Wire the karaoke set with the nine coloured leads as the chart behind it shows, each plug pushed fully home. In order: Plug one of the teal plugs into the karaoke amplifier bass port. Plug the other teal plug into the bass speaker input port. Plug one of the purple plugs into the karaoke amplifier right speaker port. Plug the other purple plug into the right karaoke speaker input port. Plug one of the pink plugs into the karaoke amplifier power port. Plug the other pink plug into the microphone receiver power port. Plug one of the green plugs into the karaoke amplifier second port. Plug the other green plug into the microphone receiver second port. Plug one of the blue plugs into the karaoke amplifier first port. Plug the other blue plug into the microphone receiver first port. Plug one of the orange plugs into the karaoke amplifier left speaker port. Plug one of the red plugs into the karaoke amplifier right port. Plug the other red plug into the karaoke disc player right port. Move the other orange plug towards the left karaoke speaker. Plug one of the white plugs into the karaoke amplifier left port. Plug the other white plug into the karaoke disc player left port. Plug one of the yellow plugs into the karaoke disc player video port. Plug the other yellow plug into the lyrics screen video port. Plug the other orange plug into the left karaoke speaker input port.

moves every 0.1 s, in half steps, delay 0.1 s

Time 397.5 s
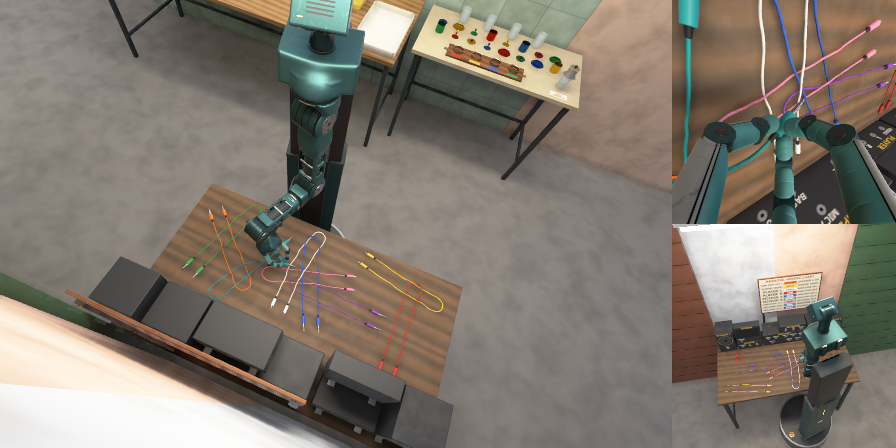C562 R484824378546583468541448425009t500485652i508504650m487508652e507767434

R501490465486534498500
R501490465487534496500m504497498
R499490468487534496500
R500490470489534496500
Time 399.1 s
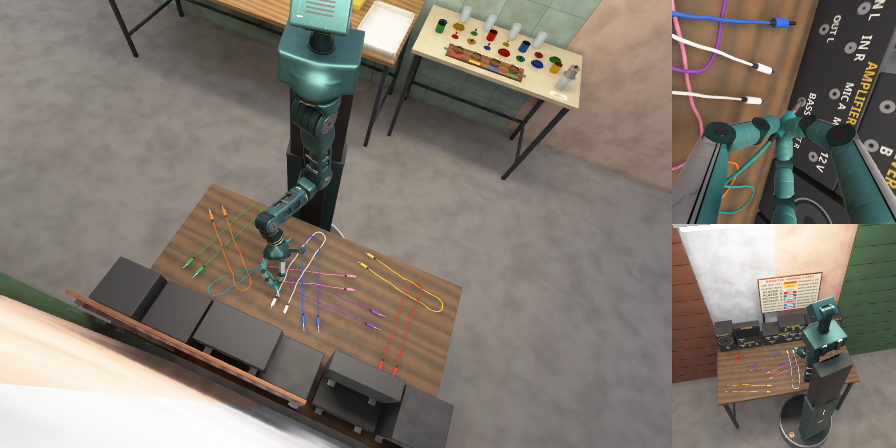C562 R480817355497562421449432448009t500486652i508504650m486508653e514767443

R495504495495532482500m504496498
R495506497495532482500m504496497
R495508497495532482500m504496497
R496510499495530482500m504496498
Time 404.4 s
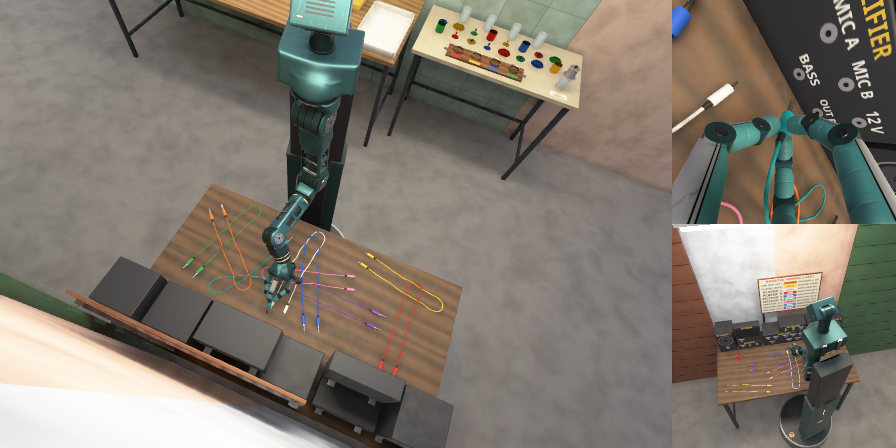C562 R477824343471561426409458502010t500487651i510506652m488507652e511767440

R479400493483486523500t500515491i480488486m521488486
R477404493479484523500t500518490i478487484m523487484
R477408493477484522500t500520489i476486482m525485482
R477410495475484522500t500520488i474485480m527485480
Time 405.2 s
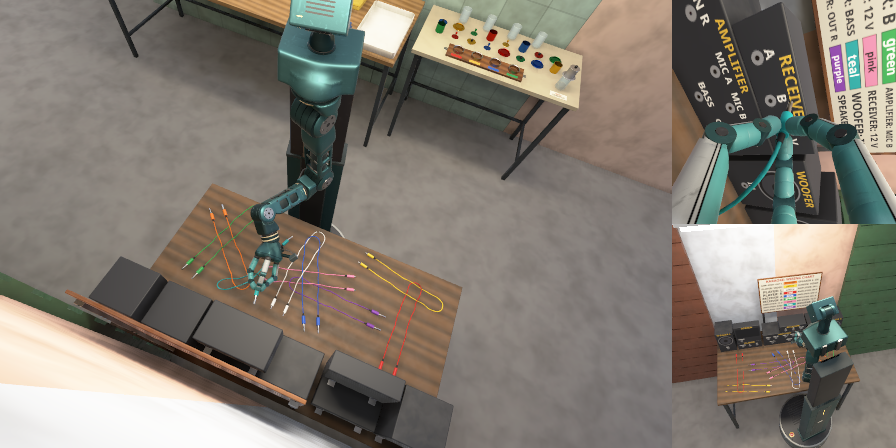C562 R468783340477523406426433502008t500487651i509505651m488507652e515767442

R488424504470486515500
R491426505469484513500t500515492
R491426509467484511500
R492428513467484509500
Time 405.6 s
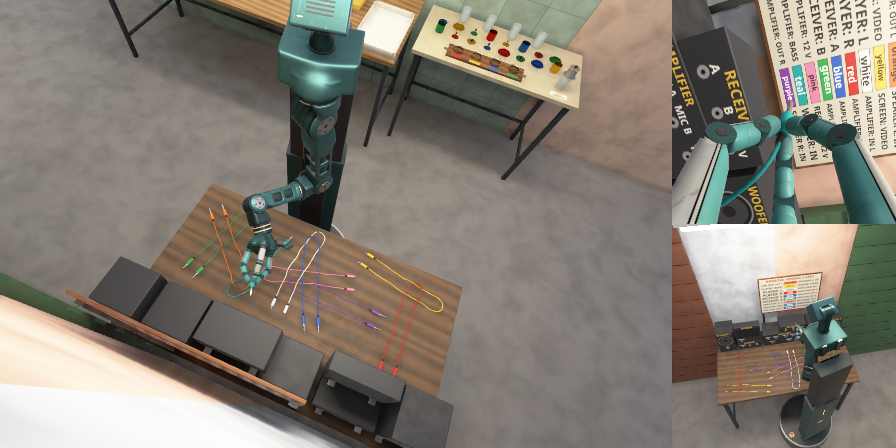C562 R466766341487499401433427509008t500487651i509505651m488507652e514767439

R492428515467484507500
R494428517467484507500
R495428521466484505500
R496430525466484501500
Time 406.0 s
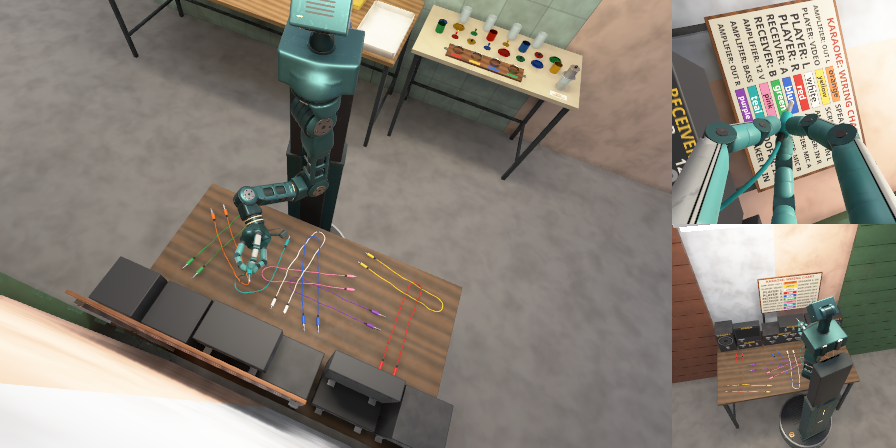C562 R465750345500474403435427520008t500487651i509505651m488507652e511767435

R496430529465484499500
R497430533465484499500
R497430535467484497500t500517491i480488486m521487486
R495430537467484495500t500519489i477487483m524486483
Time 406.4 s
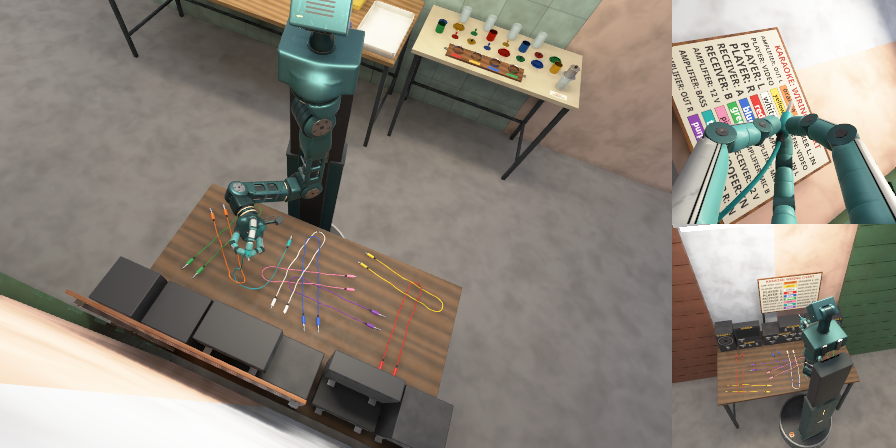C562 R465732353512449415431435530008t500487651i509505651m488507652e504767432

R494430539467484493500t500515492i482490488m519489488
R494430541468482490500t500517491i480488486m521487486
R492428544468484489500t500519489i477487483m524486483
R493426546470484488500t500521487i475486480m526484480
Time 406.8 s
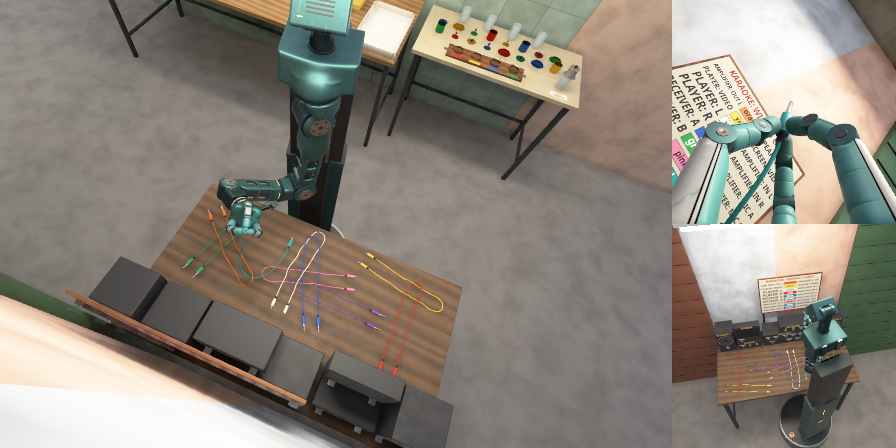C562 R463718361517432429423446534008t500487651i509505651m488507652e500767431

R489416538481490493500
R488406530492496497500i475486481
R488400526496498499500t500515491i481489487m520488487
R485398524t500516491i480489486m521487486
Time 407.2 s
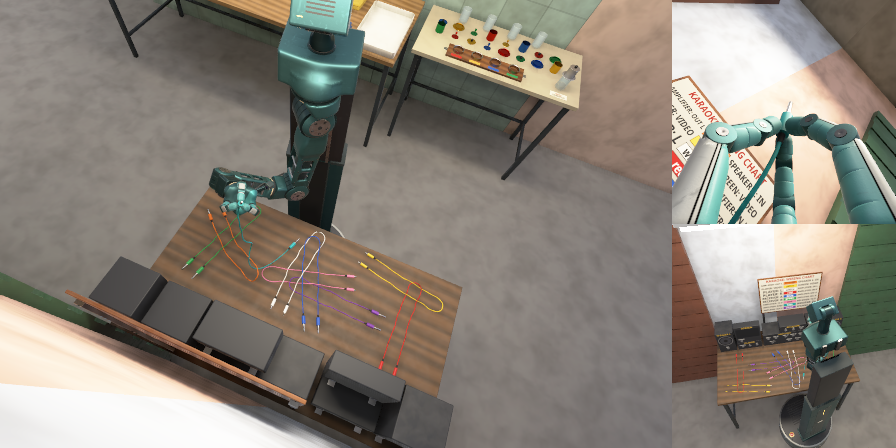C562 R461698369517423438419453535008t500488651i509505651m488507651e494766429

R485398522t500519489i477487483m524486483
R485398520t500521487i475486481m526484480
R487396520
R487396522t500519489i478487484m523486483
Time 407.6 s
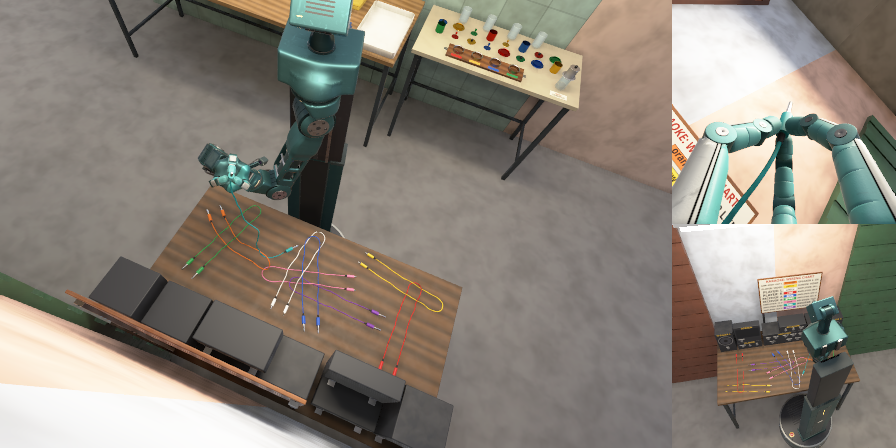C562 R458673375518423439419453535008t500488651i509505651m488507651e474761426

R489396520t500520488i476487482m525485482
R489396520i475486481m526484481
R490398518
R490398516t500521487
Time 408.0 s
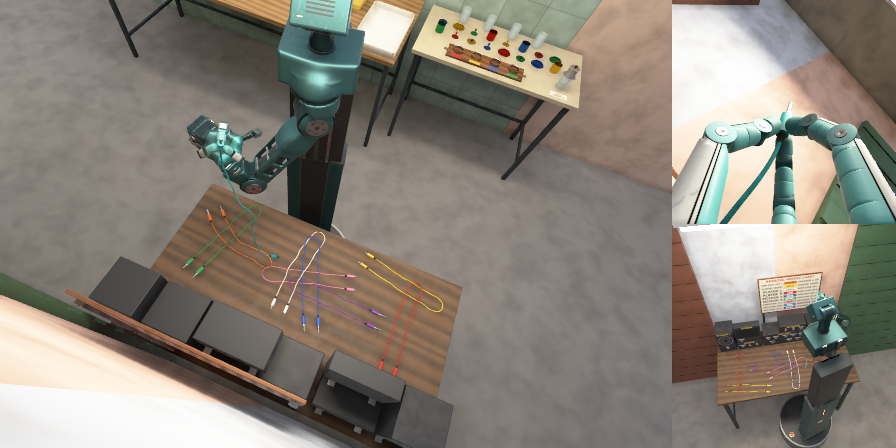C562 R456653379518423439419453535008t500488651i509505651m488507651e459752425

R490396516
R492394513t500518489i478488484m523486484
R494394511t500520488i476487482m525485482
R495398509i475486481m526484481
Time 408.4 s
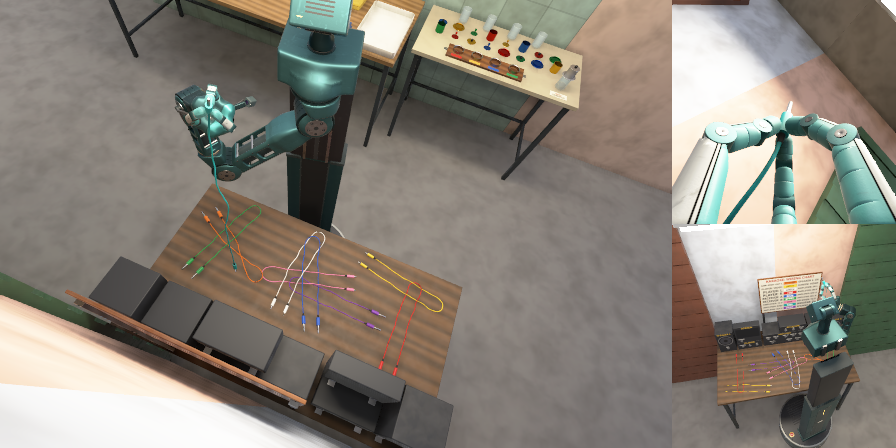C562 R454630382518423439419453535008t500488651i509505651m488507651e440735424

R497408507t500521487m526484481
R499422504m526484481
R498442502
R500458502
